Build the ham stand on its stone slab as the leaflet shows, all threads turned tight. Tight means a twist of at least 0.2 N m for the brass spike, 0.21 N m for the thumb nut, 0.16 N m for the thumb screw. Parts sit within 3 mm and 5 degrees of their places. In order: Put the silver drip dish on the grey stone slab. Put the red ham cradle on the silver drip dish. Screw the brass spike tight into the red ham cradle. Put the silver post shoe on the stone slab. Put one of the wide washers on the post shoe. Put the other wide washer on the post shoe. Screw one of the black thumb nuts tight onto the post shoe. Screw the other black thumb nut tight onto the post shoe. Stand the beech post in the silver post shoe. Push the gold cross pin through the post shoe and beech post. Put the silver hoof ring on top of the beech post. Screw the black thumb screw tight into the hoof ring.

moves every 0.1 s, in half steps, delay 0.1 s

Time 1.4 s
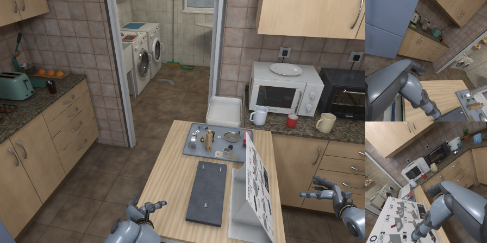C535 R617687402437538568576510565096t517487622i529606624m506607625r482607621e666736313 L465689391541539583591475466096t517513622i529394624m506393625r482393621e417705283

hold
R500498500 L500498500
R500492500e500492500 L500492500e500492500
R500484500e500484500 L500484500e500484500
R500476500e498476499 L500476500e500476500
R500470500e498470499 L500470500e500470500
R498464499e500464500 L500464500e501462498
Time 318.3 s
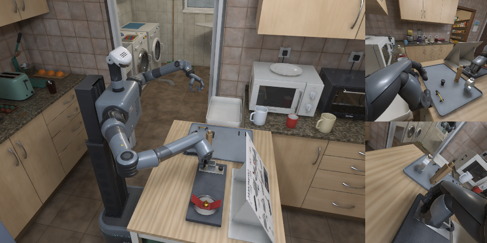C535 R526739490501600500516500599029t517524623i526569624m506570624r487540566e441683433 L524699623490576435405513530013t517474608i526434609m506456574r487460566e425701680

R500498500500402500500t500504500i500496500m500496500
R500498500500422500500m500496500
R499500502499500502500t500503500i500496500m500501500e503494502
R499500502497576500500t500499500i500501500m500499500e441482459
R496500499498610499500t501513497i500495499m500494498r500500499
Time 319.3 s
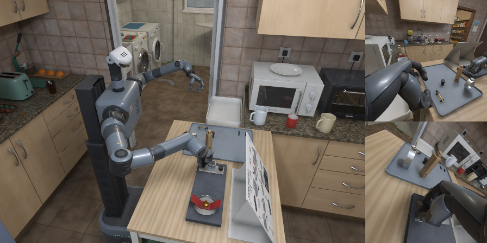C535 R526739491500600499562501579024t517527623i525566625m506568625r487540566e435679431 L524699623490575435405513530013t517474608i526434609m506456574r487460566e425700680

R500500497501434498500m500502500
R501500498502406501500t500499500
R502500501502392501500t500501500i500499500m500499500
R502498501500384500500t500505500i500495500m500495500
R500498500500384500500m500495500e591518561
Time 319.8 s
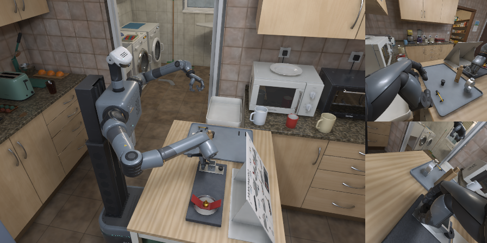C535 R526740490501600500496500600027t517525623i525567625m506569625r487540566e445684435 L524699623490576435405513530013t517474608i526434609m506456574r487460566e425700680

R500498500500452500500m500495500
R500500500499546502500t501506499i500496499m500496499
R496500499497602500500t501520494i499491497m500492496r500500498
R496500499500616500500t502527491i499487496m500489495r500500497e410466447
R497500500500608500500t502511497i500495498m500495498r500500499
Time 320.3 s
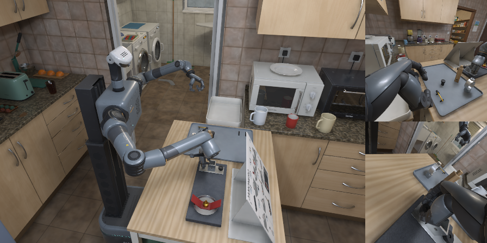C535 R526740490501600499508501600019t515529623i525564625m506565624r487540565e447685437 L524699623490576435405513530013t517474608i526434609m506456574r487460566e425700680

R500500500500596500500t502497500i500501500m500500501r500500502
R502500501500576500500t502496500i500501500m500501500
R500500500501516498500t501496500i500502500m500501500
R500502497501452498500t501496501i500503500m500502500
R500502497500416500500i500503500m500502500
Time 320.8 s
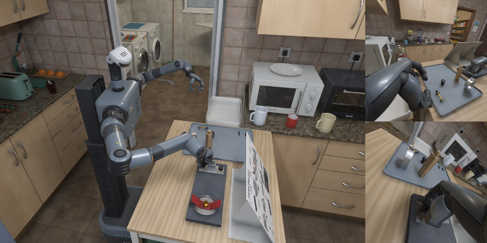C535 R526739490501600500557500582025t517525623i525566625m506568625r487540566e434678431 L524699623490575435405513530013t517474608i526434609m506456574r487460566e425700680

R500500500500396500500t500499500i500502500
R500498500500386500500t500506500i500495500m500498499e583532545
R500498500500382500500t500507500m500499500
R500498500500418500500m500499500
R500500500499508502500t500503499i500498499m500498499e495496497
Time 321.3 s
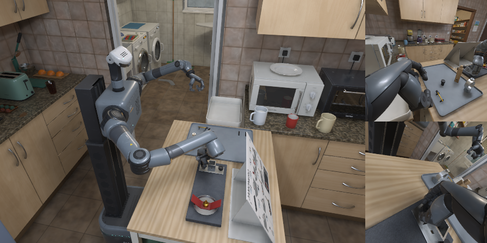C535 R526739490501600501464500593023t518527624i525565625m506568625r487540566e452686440 L524699623490576435405513530013t517474608i526434609m506456574r487460566e425700680

R500500500497584500500t500517495i499492498m500491497r500500498e438480457
R497500500497612500500t502529489i499487495m500486494r500500497
R497498500500612500500t502518494i499491497m500492497r500500499
R502500501501602498500t502501500i500499500m500499500r500500501e429456465
R502500501500592497500t502496501i500502500m500501500r500500502
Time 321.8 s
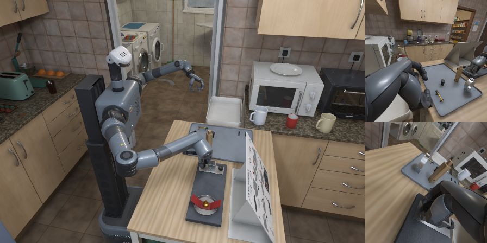C535 R526740490500600500539500592019t516530623i525564624m506567624r487540565e440682433 L524699622490576435405513530013t517474608i526434609m506456574r487460566e425700680

R500498500500542500500t501496501i500502500m500503500
R500500497500472500500t501496500i500503500m500503500
R502502497500426500500t500496500i500503500m500503500e540538516
R501500498500404500500
R498500499502390501500t499504500i500497500m500498500
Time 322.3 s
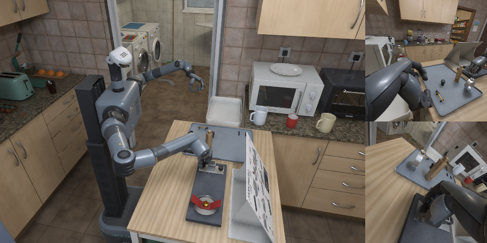C535 R526740490500600499533500594029t517524624i525568625m506571624r487540566e438680432 L524699623490576435405513530013t517474608i526434609m506456574r487460566e425700680

R500498500502382501500t499507500i500495500m500495500
R502498501500392500500
R502500501500470500500t500504500i500497500m500495500
R500500500497560500500t500502499i500499500m500499500
R497500500497608500500t500514496i500494498m500496498r500500499e418474446
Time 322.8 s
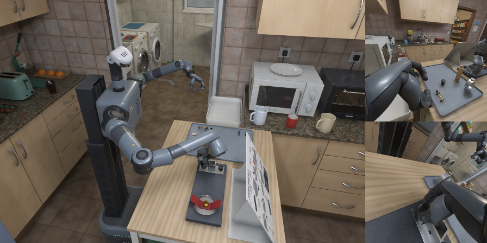C535 R526740490501600500470500596022t517527624i525565625m506566625r487540566e455688442 L525700623490575435405513530013t517474608i526434609m506456574r487460566e425700680

R497500500500614500500t501517495i499492497m500494497r500500498
R499500502501596498500t501505499i500498499m500497499r500500499
R502500501500570500500t502497501i500501500m500499500r500500501
R502500501500538500500t502496501i500502501m500500501
R500500500501514498500t501496500i500503500m500501500
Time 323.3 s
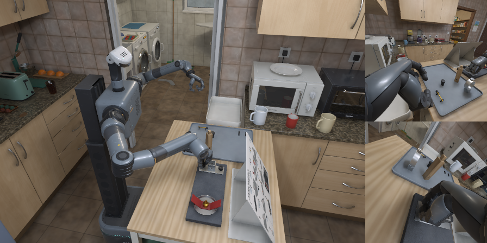C535 R526739491500600500550500586023t517527624i525565625m506567625r487540566e436681432 L524699623490575435405513530013t517474608i526434609m506456574r487460566e425700680

Rt500497500i500503500m500502500
Rt500496500i500504500m500504500
hold
R500498500500494500500i500502500m500501500
R498500499500464500500t500500499
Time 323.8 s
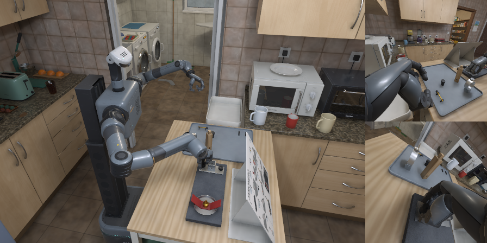C535 R526740490501600500552499585032t517522624i526570625m506571625r487540566e435681431 L524699623490576435405513530013t517474608i526434609m506456574r487460566e425700680

R500500497500426500500
R501500498500408500500t500501500e569528534
R503498500500402500500t500503500i500497500m500497500r500500501
R502498501499402502500t500505500i499494500m500494500
R502498501499412502500t499505500m500494500
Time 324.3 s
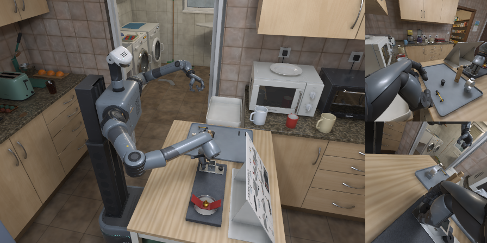C535 R526740490501600500484500599028t517524624i526569625m506569625r487540567e448686437 L525699622490576435405513530013t517474608i526434609m506456574r487460566e425700680

R499498502499482502500t499505500i500495500m500495500e516498511
R497500500499566502500t500504499i500497499m500497499
R496500499498608499500t501518494i499492497m500493496r500500497
R497500498498616499500t503520494i499491497m500491496r500500498e412464448
R500500500501606498500t501506499i500497500m500496499r500500499
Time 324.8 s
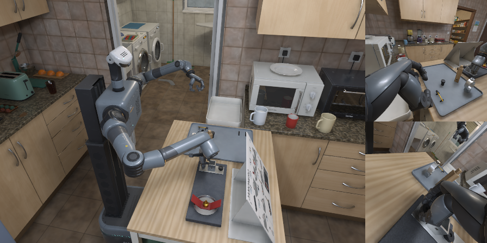C535 R526740490500600499512501599020t516529623i525564624m506566625r487541565e446686436 L524699623490576435405513530013t517474608i526434609m506456574r487460566e425700680

R502500501501596498500t501496502i500501501m500499501r500500502
R500500500500566500500t500495501i500502500m500500501
R498500499500502500500t500496500i500503500m500501500
R500502497500444500500t500496500i500503500m500502499
R501502496500410500500t500496500i500504500m500503499
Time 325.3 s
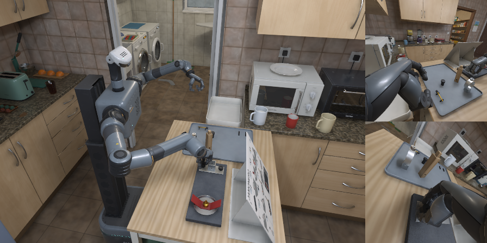C535 R526739490500600499554500584027t516524624i525567625m506568626r487541567e434679431 L524699623490576435405513530013t517474608i526434609m506456574r487460566e425700680

R501498498502394501500t500498500
R500498500502384501500t501509499i499494499m500494499e589526550
R502498501500382500500t501508500i499494500m500494500
R502498501500434500500t500507500m500494500
R500500500499528502500t500505498i500498499m500497498
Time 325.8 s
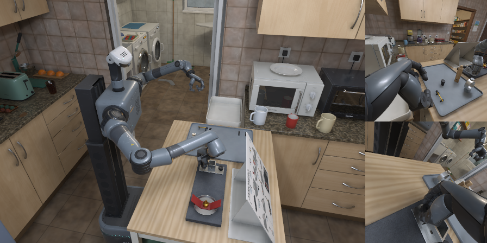C535 R526740490501600500461500592022t517526624i525564625m506566625r487541567e454687441 L524699623490576435405513530013t517474608i526434609m506456574r487460566e425700680

R497500500497594500500t501519494i499493497m500493496r500500497
R496500499498614499500t502525491i499490496m500491495e411468446
R497498500501610498500t501512498i500495499m500495499r500500499
R502498501500600500500t501497501i500501501m500499501r500500502
R502498501500586500500t501496501m500499500
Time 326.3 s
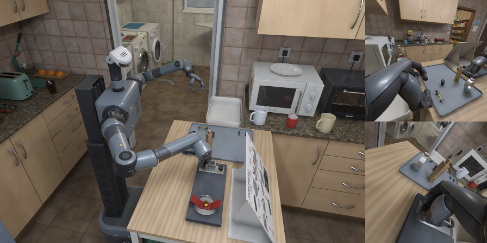C535 R526740490500600500542500591020t516529623i525565624m506567625r487541565e439682433 L524699623490576435405513530013t517474608i526434609m506456574r487460566e425700680

R500500500501530498500t501496500i500502500m500501500
R500500497501460498500t501497500i500502500
R501502496500420500500t500496500i500503500m500502500
R501500498500400500500i500503500m500502499
R500498500500388500500t500506499i500495499m500498499e586530545
